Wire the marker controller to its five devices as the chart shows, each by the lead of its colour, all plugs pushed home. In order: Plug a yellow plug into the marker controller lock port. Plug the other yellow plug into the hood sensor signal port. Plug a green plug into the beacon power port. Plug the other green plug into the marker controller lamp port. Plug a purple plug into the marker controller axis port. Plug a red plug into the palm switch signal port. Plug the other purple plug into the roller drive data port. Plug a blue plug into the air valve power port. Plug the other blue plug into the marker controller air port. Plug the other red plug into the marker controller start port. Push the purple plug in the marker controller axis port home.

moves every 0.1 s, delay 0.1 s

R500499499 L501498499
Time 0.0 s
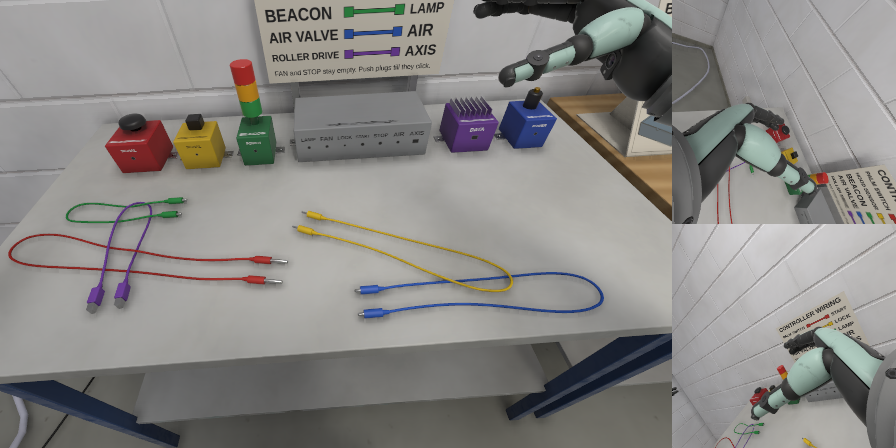C547 R530518321401512511508476597080t513490603i518589604m503590605e618564258 L406505321543514589584457466080t513510603i518411604m503411605e363536239 E508536

R501498498499498503500t500506501i500494501m500494500 L503499503498503499500t500494501i500506501m500506500
R502497497496494507500t500511501i500489501m500488500 L505501510494507496500t500489501i500511501m500512500
R504496497492491512500t500511501i500487501m500488500 L508503519489511493500t500489501i500513501m500512500
R506495496490488518500t500512500i500489500m500488500 L512503525486515491500t500488500i500511500m500512500
R511491496490486522500t500511500i500489500m500488500 L514500526487517488500t500489500i500511500m500512500
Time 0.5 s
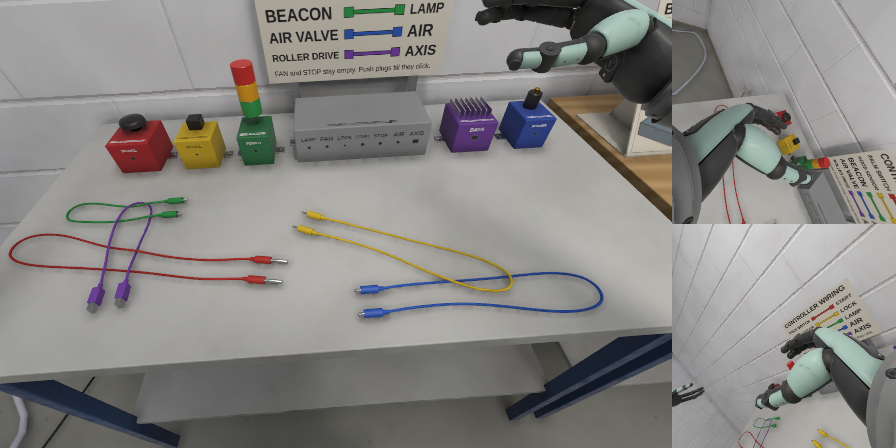C547 R531516320400499501501485599064t513501605i518576606m503578605e617568259 L409507328556521580575446462064t513499605i518424606m503422605e364533242 E508536

R515488496490485525500t500512500i500490500m500488500 L513496525489517486500t500488500i500510500m500512500
R521484496491486528500t500512500i500489500m500488500 L512492523492515484500t500488500i500511500m500512500
R526482497492487530500t500511500i500488500m500488500 L511490521494513482500t500489500i500512500m500512500
R531481498492488531500t500510500i500494500m500495500 L509490520496511480500t500490500i500506500m500505500
R534480499491490532500t500503500i500495500m500495500 L508493520498508477500t500497500i500505500m500505500
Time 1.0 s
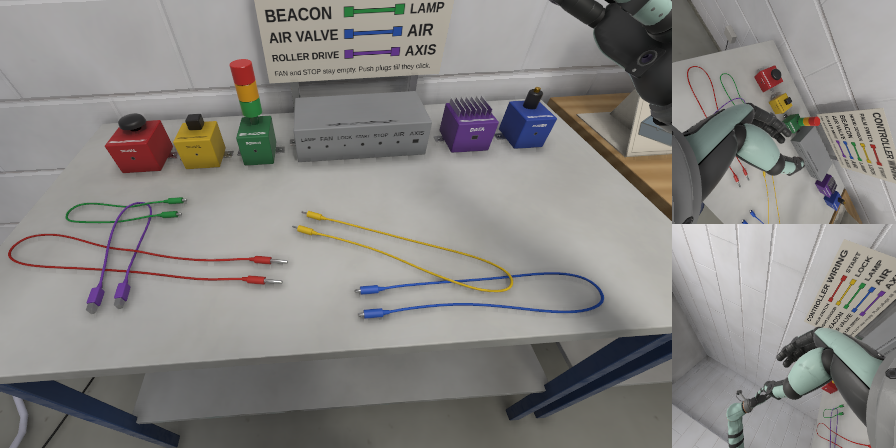C547 R542507317416449480479497598029t513518605i518559606m503559605e606586260 L417504340581513557544421457029t513482605i518441606m503441605e368524249 E508536

R536480500490491532500t500504500 L508498518498505475500t500496500
R537481501490490531500t501509498i500491498m500495499 L508505516497502474500t501491498i500509498m500505499
R537483502490490530500t500502500i500499500m500499500 L509512513496500474500t500498500i500501500m500501500
R535485502490490529500i500501500 L511518509494499473500i500499500
R533487501490490527500 L513521505491499472500
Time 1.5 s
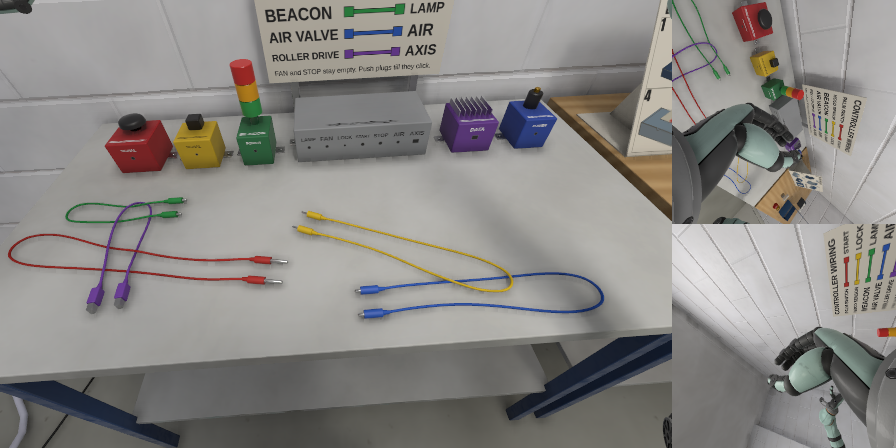C547 R564497319462409483463498593017t513525604i518554605m503555605e595596261 L422506350582477553500408461017t513475604i518446605m503445605e369522251 E508536

R531488501490490525500 L514522501490498473500
R528489502490489524500 L513522498489498474500
R526491502490488524500 L513520496489498475500
R524493502490487524500 L511517495489498476500
R523495502489486524500 L509514494489498476500e498505497
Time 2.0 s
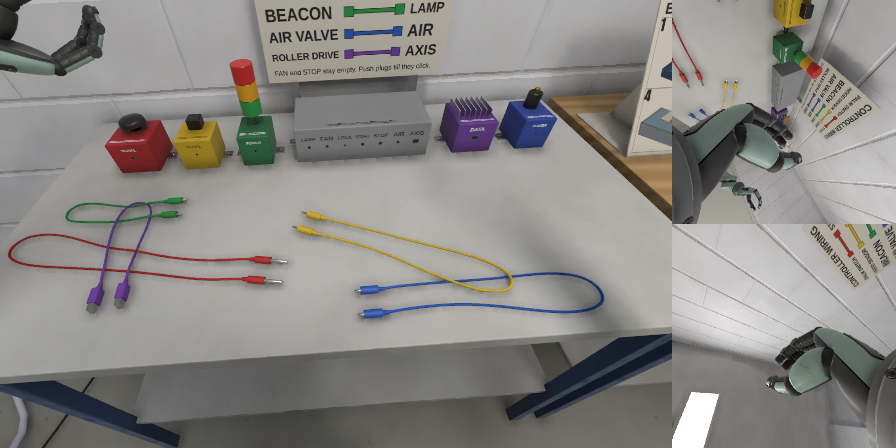C547 R581492321510400498445493583020t513523605i518556605m503556605e599595259 L428517351561453563455413478020t513477605i518444605m503444605e367527249 E508536

R520497502489485524500 L507512493489498476500e498505497
R518498502489484524500 L505510493488498477500e497510498
R515499503489484523500 L503508493488498476500e496515498
R512501503490484522500 L502507494487497475500e495522499
R510504503490483523500 L499507495486496473500e495527499
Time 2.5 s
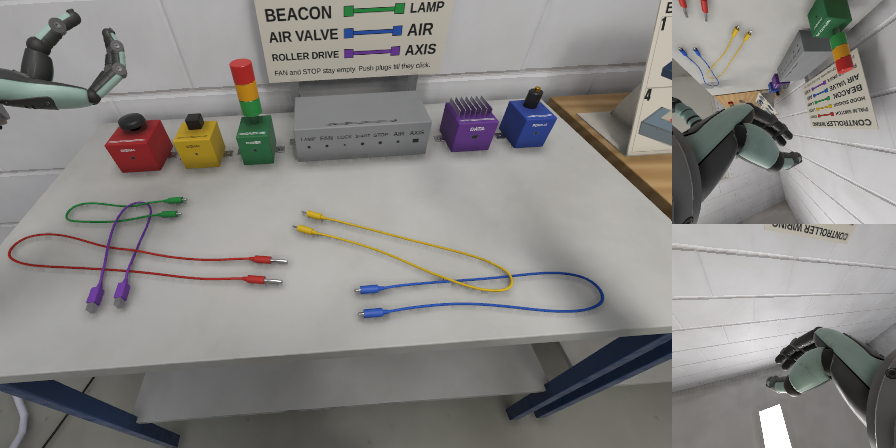C547 R592492324548416527428480567020t513523605i518556605m503556605e610586254 L430524349534447577421439492020t513477605i518444605m503444605e365533247 E508536

R508506502489483523500 L496507495485496472500e496534500
R506509503488483523500 L494507496484496471500
R504511504488483523500 L492507498484495470500
R504516505487483523500 L490509500483495470500
R503520505486483523500 L489509502482495471500
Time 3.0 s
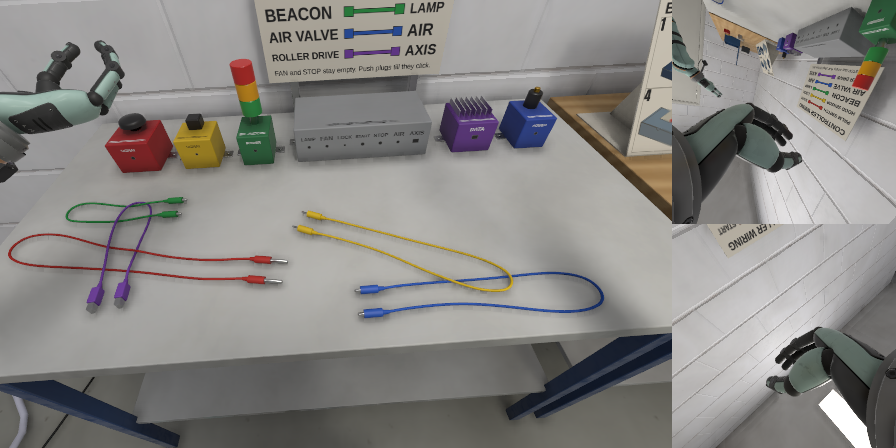C547 R596499328564451560423459549020t513523605i518556605m503556605e613584252 L425529349500463593401488495020t513477605i518444605m503444605e363553246 E508536

R502523505485484523500 L488510503482495472500
R502526505483485523500 L487512503482495472500e513541508
R502530505482486522500 L487514503481495472500
R501533505482487522500 L489515504480496473500
R502535503482488522500 L491516504480497474500
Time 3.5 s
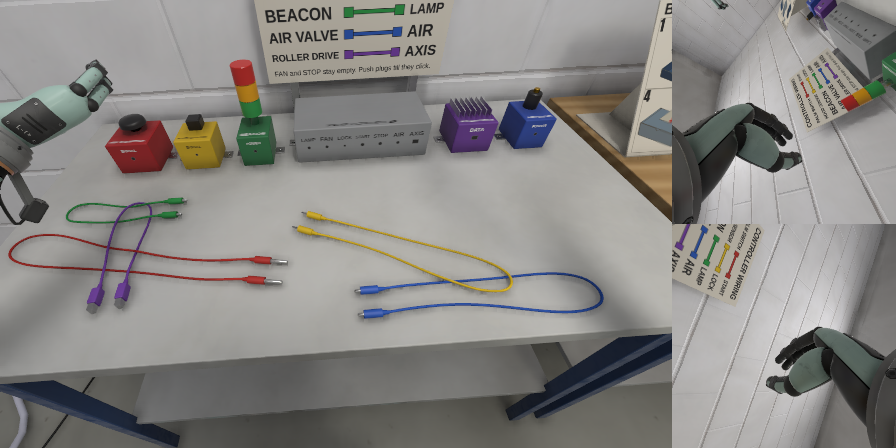C547 R597516332553500585432441543020t513523605i518556605m503556605e616584247 L418539352482505598409537482020t513477605i518444605m503444605e369575249 E508536

R503537502481488522500 L493517504480497474500
R503538500481489522500 L496518503479498474500
R503538497481490522500 L499518502478500475500
R505538494481490523500 L503517501477502475500
R505536492481491523500 L507516499477504475500
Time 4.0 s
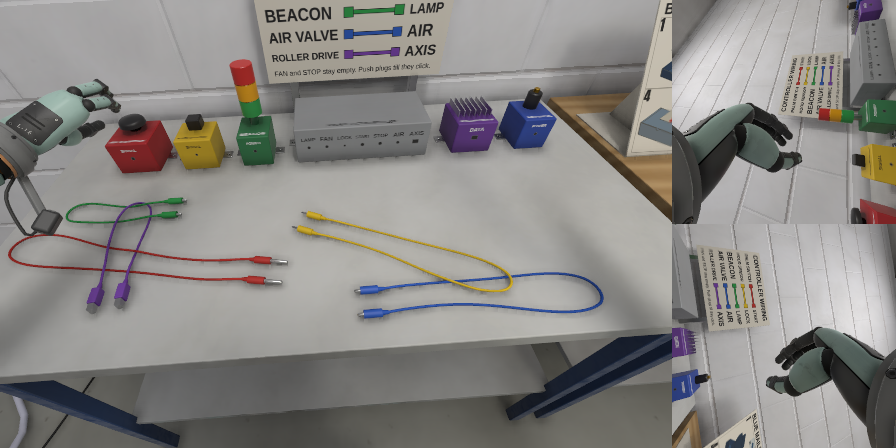C547 R597539333524548584449432553020t513523605i518556605m503556605e619584238 L416551354494550586435563458020t513477605i518444605m503444605e372581253 E508536

R506533490481493524500 L512513496477506476500e496489504
R507531487482494526500 L514510494478508477500
R506525487484495524500 L514507494481508480500
R505518489487497518500e502501490 L513504494486507485500
R503510493492498511500e500502495 L508501495491505491500
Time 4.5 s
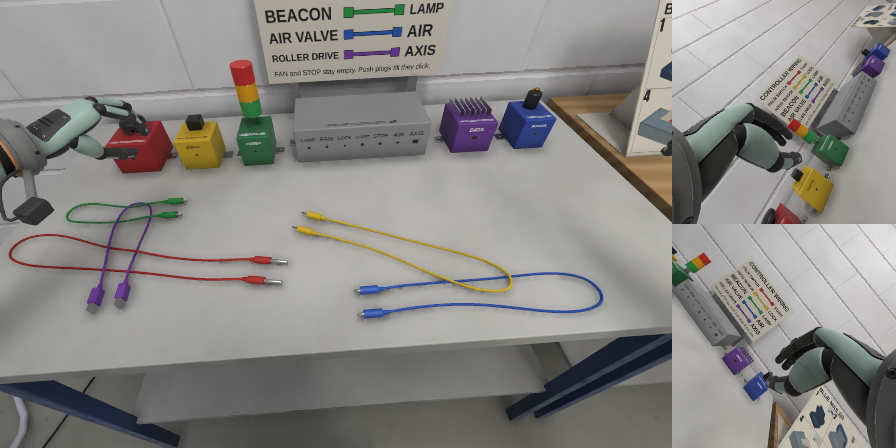C547 R599557327486575565473434570020t513523605i518556605m503556605e622584226 L424558351529576559456565438020t513477605i518444605m503444605e370575254 E508536

R501503497497499505500 L503500497496503496500
hold
hold
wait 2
R500498499 L500498499
R500497498 L500497499
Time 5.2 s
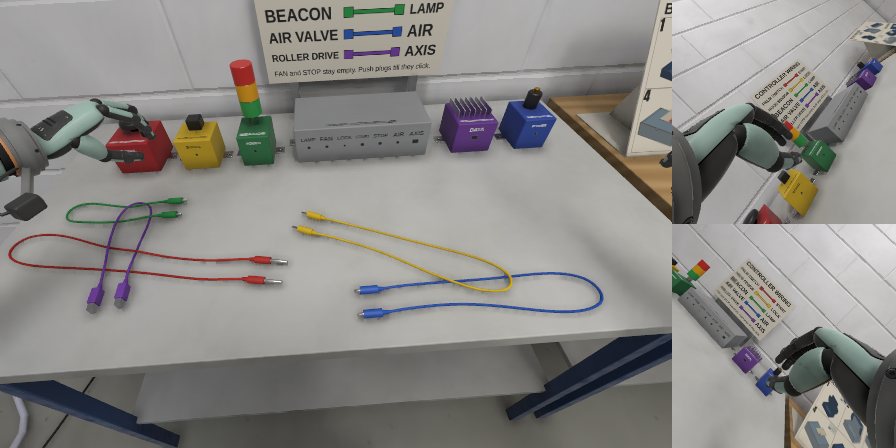C547 R600559326480577561477436573020t513523605i518556605m503556605e622584224 L426559350536577553457564436020t513477605i518444605m503444605e370573255 E508536

hold
hold
hold
E495490
E484468
E472446
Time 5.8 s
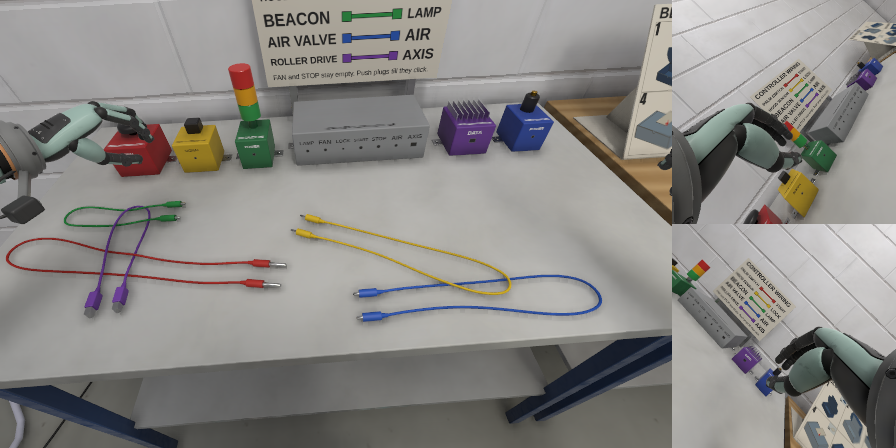C546 R599559326480577561476436573020t513523605i518556605m503556605e623584225 L425559349535577553458564436020t513477605i518444605m503444605e369574253 E508534

E468438
E475452
hold
hold
hold
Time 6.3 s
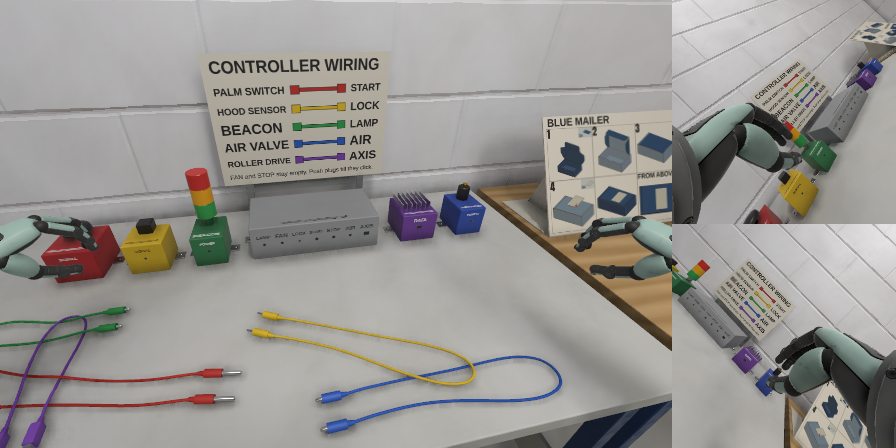C532 R586564335472577558467436569020t513523605i518556605m503556605e622589238 L410564336528577557466564431020t513477605i518444605m503444605e367579234 E500520

hold
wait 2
E500501
E500513
E500535
E500555
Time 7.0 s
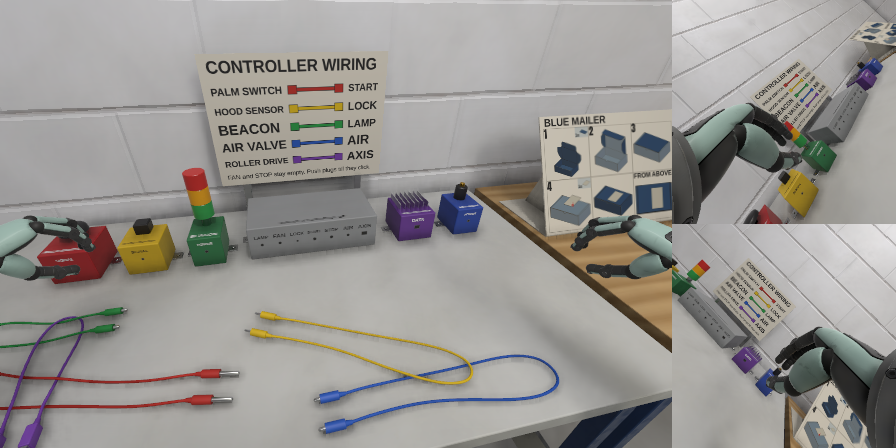C533 R585564335472577558467436569020t513523605i518556605m503556605e622589238 L410563335528577557467564431020t513477605i518444605m503444605e367578234 E500521

E500557
E500540
hold
hold
hold
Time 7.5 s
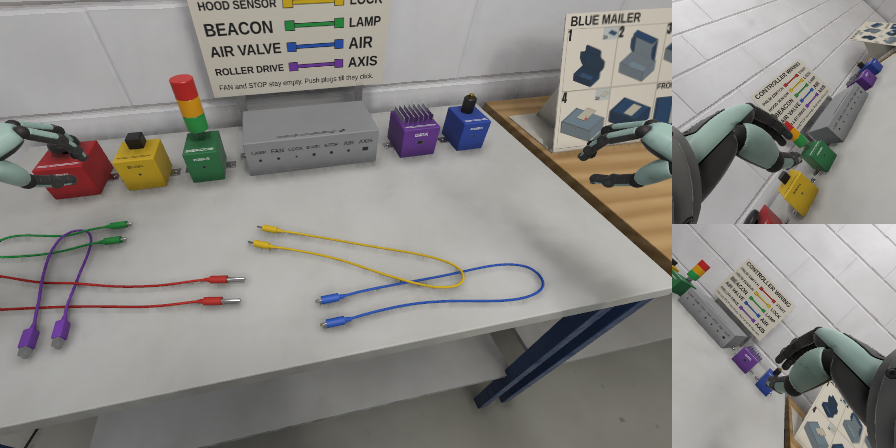C546 R585559338472577558467436569020t513523605i518556605m503556605e622584241 L410559338528577557467564431020t513477605i518444605m503444605e367574237 E500534

hold
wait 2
B501499500
B504494503
B510484509
B518473514
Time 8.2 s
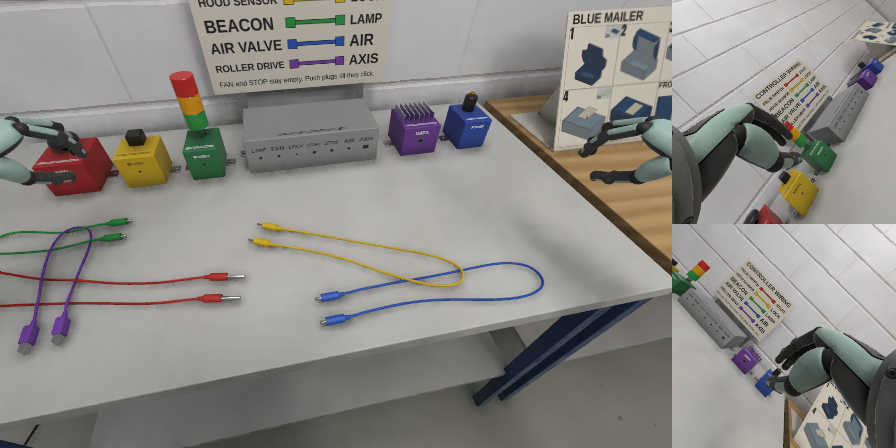C546 R586558338472577558467436569020t513523605i518556605m503556605e622584241 L410559339529577558467564431020t513477605i518444605m503444605e368574238 E500534

B524464518
B529457522
B533452525
B535449526
B535449526
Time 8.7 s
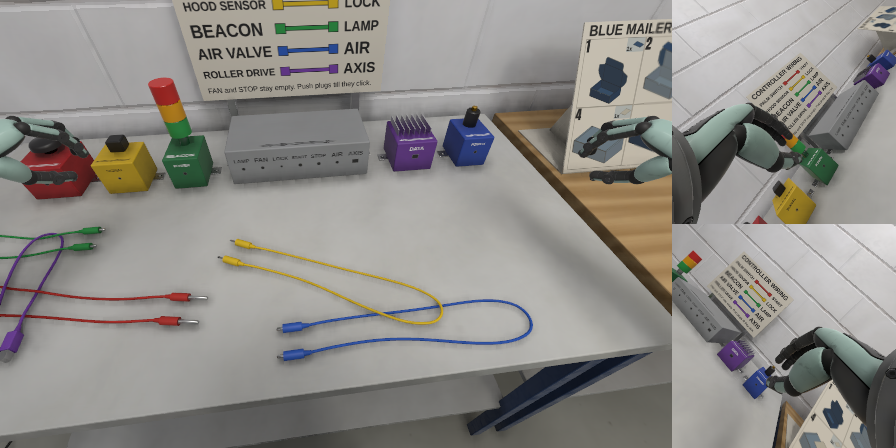C546 R585559339472577558467436569020t513523605i518556605m503556605e619584239 L410559339528577557467564431020t513477605i518444605m503444605e364574237 E500534

B534451526
B531454524
B526461520
B521469515
B514479510
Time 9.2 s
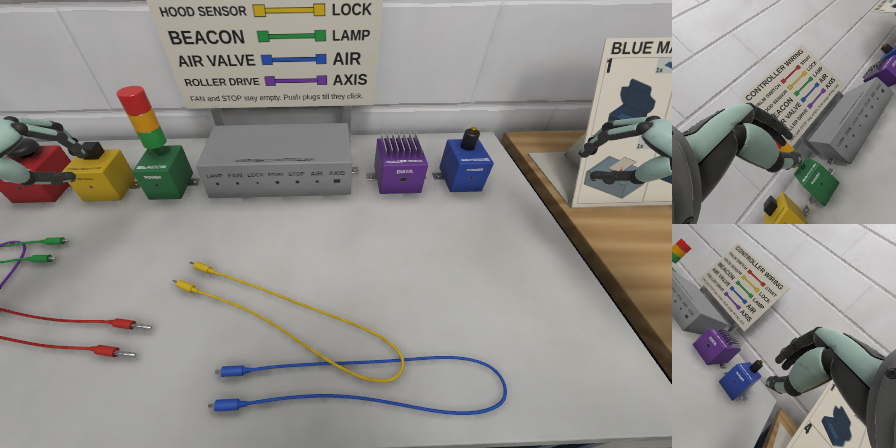C546 R585560338472577558467436569020t513523605i518556605m503556605e619584239 L409559338528577557466564431020t513477605i518444605m503444605e364573235 E500534

B507490506
hold
hold
L499499498
hold
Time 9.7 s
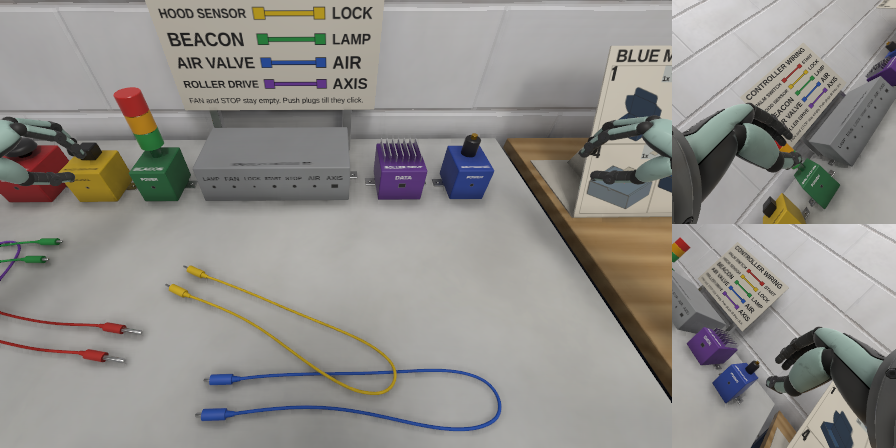C546 R585559338472577558467436569020t513523605i518556605m503556605e623584242 L410559338528577558467564431020t513477605i518444605m503444605e368574237 E500534

hold
hold
hold
L515513494492500504500
L531528489483500508500
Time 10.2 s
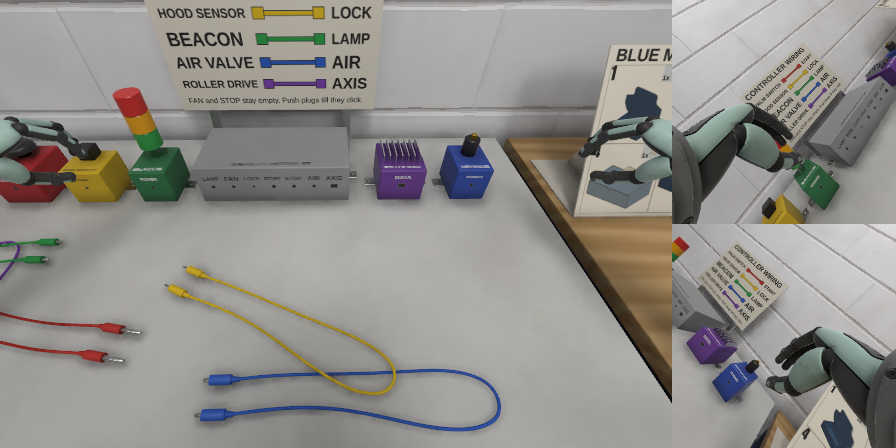C546 R585559338472577558467436569020t513523605i518556605m503556605e622584241 L411560338528578556466563430020t513477605i518444605m503444605e367574237 E500534

L536532488480500510500
L536533488479500510500e499472523
L535533487479500510500e504479531
L534533487479500510500e508489536
L534533488479500509500e514500542
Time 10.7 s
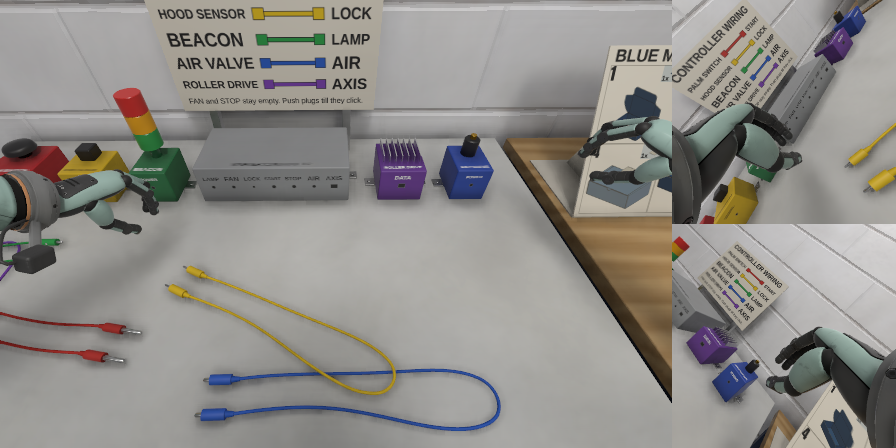C546 R585559338472577558467436569020t513523605i518556605m503556605e622584241 L429580331510597522458525413020t513477605i518444605m503444605e366560246 E500534

L533529489481500509500
L520517492489501506500
L507504496496501502500
hold
hold
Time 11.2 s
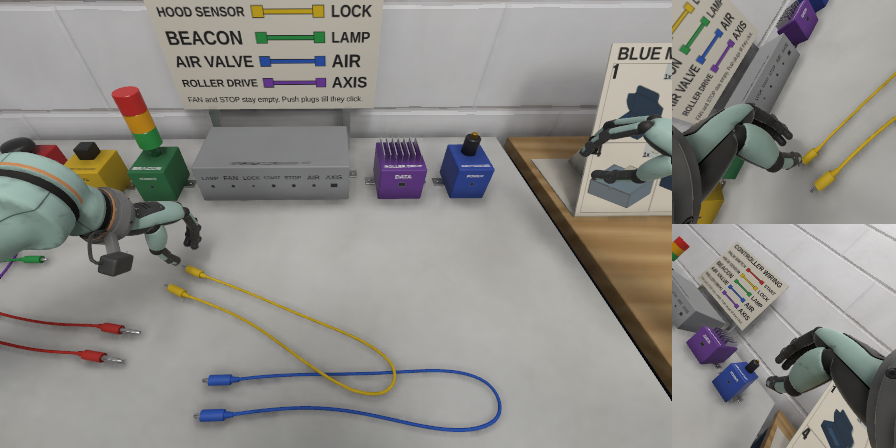C546 R585559338472577558467436569020t513523605i518556605m503556605e622584241 L440590326499600500457500410020t513477605i518444605m503444605e372560261 E500534

L501516499500500499500
L502531499
L502529499
L501519499
L500513499
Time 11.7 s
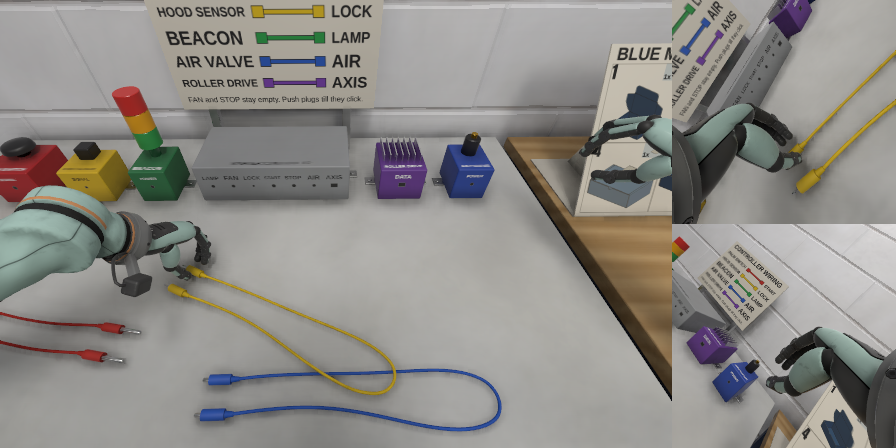C546 R585559338472577558467436569020t513523605i518556605m503556605e622584241 L441601326500600500457500410020t513477605i518444605m503444605e373566260 E500534

L500509499
L500505499
hold
hold
hold
L499500499t500495500i500505500m500505500
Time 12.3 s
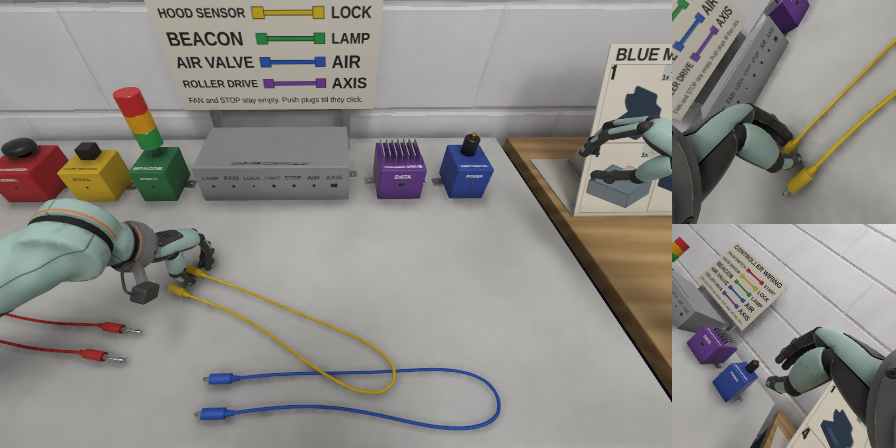C546 R585559338472577558467436569020t513523605i518556605m503556605e622584242 L441604327500600500457500410020t512477605i518444605m503444605e373569260 E500534

hold
L500499499t500494500i500505500m500505500
Lt500493500i500506500m500506500
Lt500494500i500505500m500506500
Lt500497499i500503499m500501499
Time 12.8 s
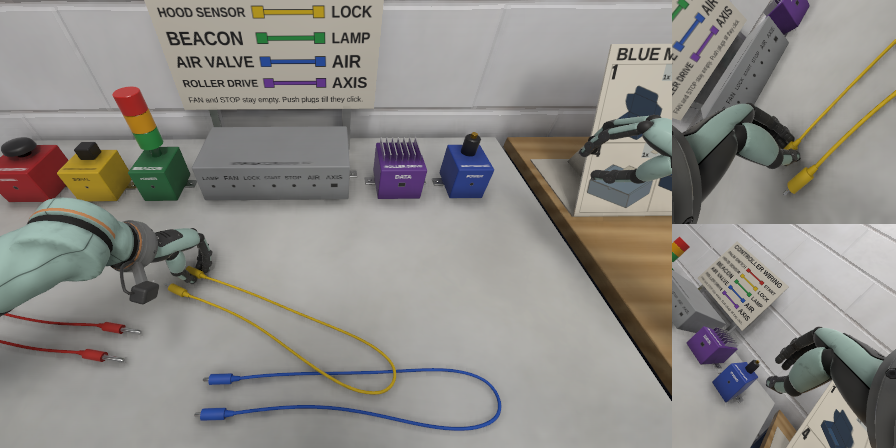C546 R585559338472577558467436569020t513523605i518556605m503556605e622584241 L441604326500600500457500410011t513473605i518450606m503450606e373569260 E500534

Lt501492497i500503498m500501498
L499500499t501488496i499506498m500503498
L499498499t501485495i499508497m500504498
L500486499
L501474500501501500500m500505498
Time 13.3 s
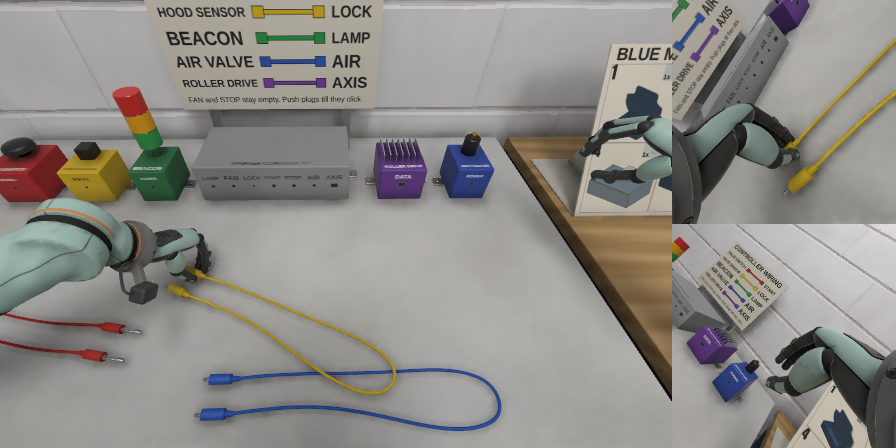C546 R585559338472577558467436569020t513523605i518556605m503556605e622584241 L441604326500600500457500410008t513472605i517451605m503451605e373569259 E500534

L504470505500507500500
L508473510500515500500e507495515
L511483515500521499500e512504518
L513492518500525499500e516509521
L514495518500526500500e519510524
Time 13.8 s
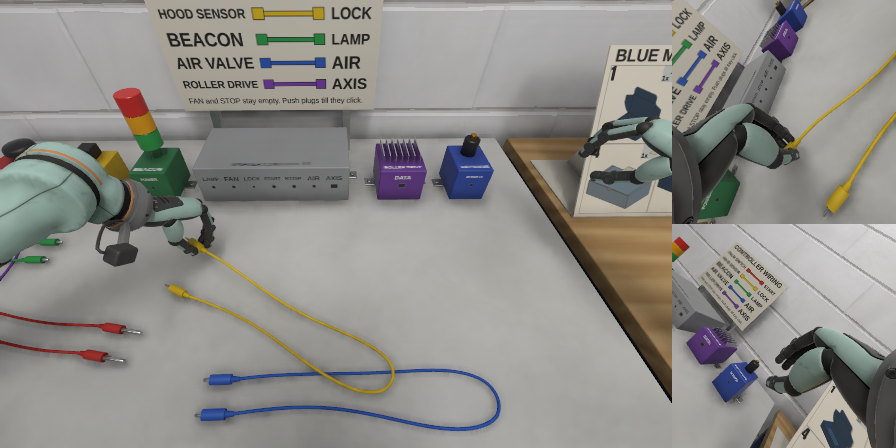C546 R585559338472577558467436569020t513523605i518556605m503556605e622584241 L445592332501600500436500424008t512472605i517451605m503451605e375565266 E500534

L513495518501526500500
L514496518501526500500
L514496518501526500500
L514496518501526500500
L513497519501525501500
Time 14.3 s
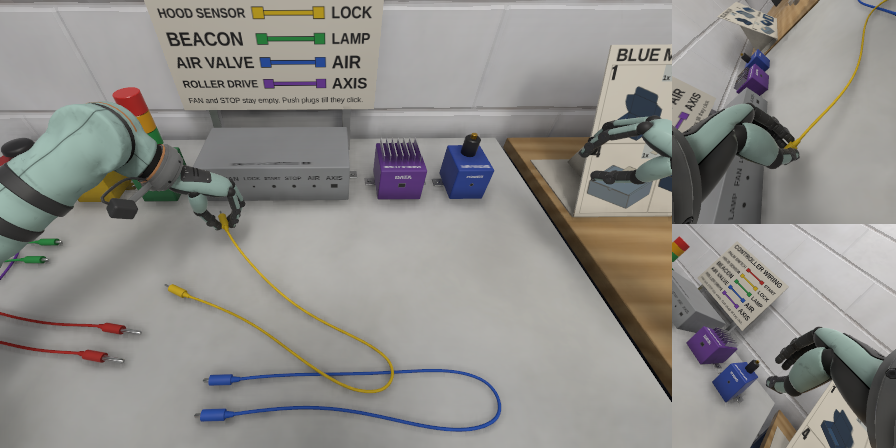C546 R585559338472577558467436569020t513523605i518556605m503556605e622584241 L453590342501600500407501464008t512472605i517451605m503451605e387568279 E500534

L512500522501524501500
L511503525501521500500
L507509523501513500500
L503512520
L500509517501501501500
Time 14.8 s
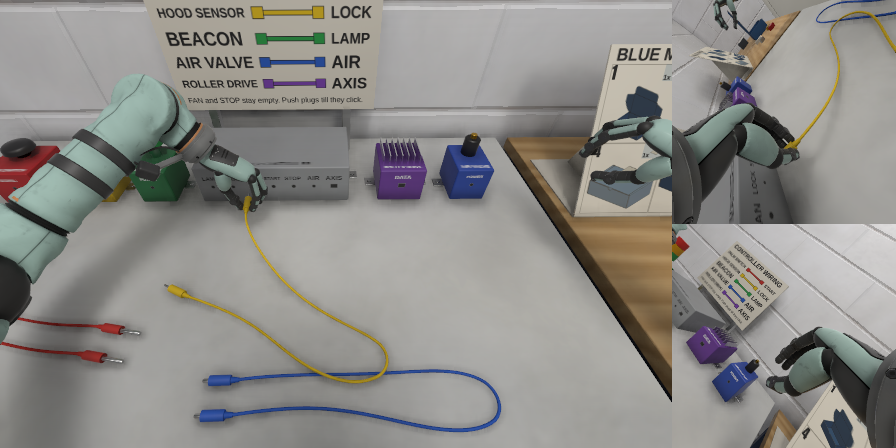C546 R585559338472577558467436569020t513523605i518556605m503556605e622584241 L459593355501600500400501500008t512472605i517451605m503451605e405566292 E500534

L499505514
L499502508
hold
hold
hold
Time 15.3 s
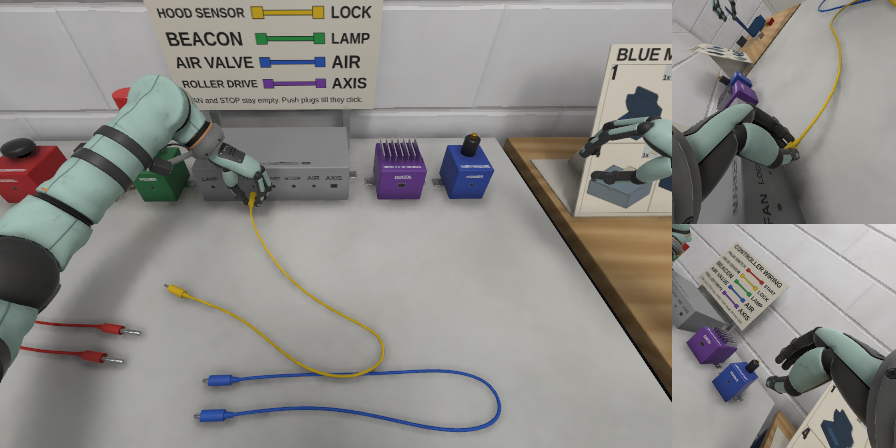C546 R585559338472577558467436569020t513523605i518556605m503556605e622584241 L459596360500600500400500500008t512472605i517451605m503451605e411565296 E500534

hold
hold
L498498499
hold
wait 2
L488499490
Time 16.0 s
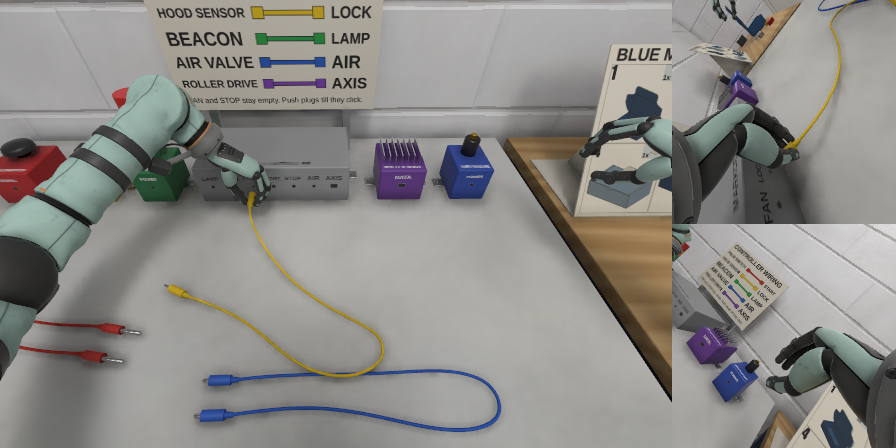C546 R585559338472577558467436569020t513523605i518556605m503556605e622584241 L458596360500600500400500500008t512472605i517451605m503451605e411565296 E500534

L477499481
L475501479
L479505482499500499500
L487509489
L495513496
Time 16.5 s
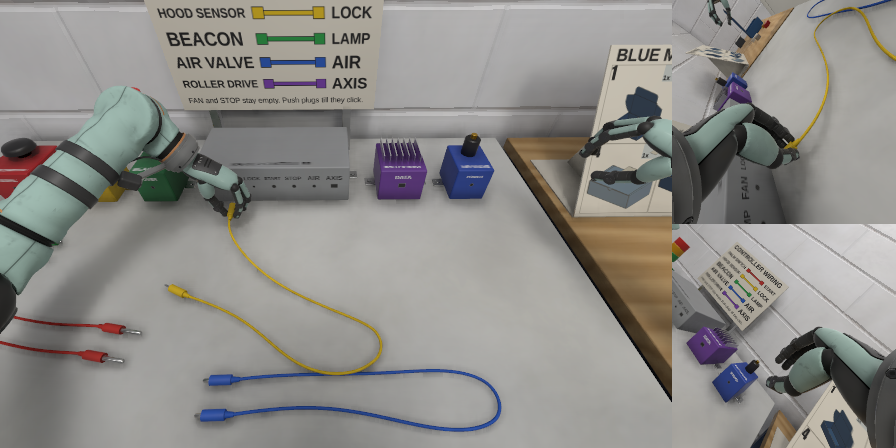C546 R585559338472577558467436569020t513523605i518556605m503556605e622584241 L449597353500600501400500500008t512472605i517451605m503451605e400568289 E500534

L499514499
L500512499t500490497i500507498m501503499
L500506499t500497499i500502499m500501499
Lt500501500i500499500m500499500
Lt500501500i500499500
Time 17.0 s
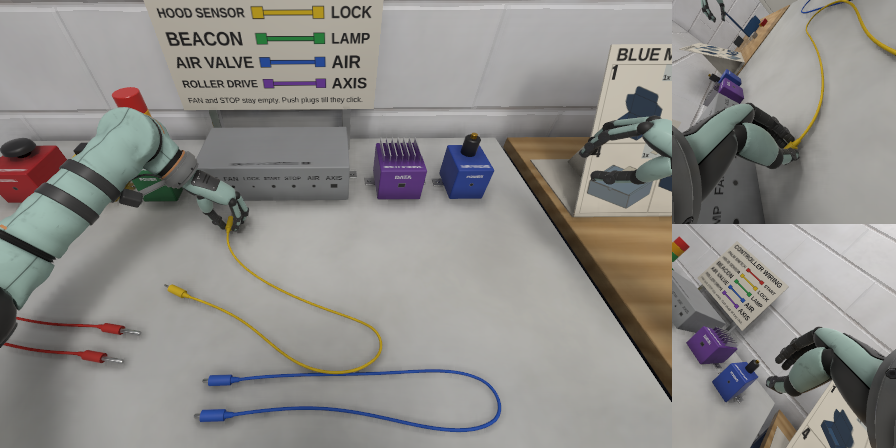C546 R585559338472577558467436569020t513523605i518556605m503556605e622584241 L448604352501600500400501500009t512472605i517451605m503451605e400572288 E500534

Lt500501500i500498500m500498500
Lt500502500i500498500m500497500
Lt500504500i500496500m500496500
Lt500503500
Lt500501500
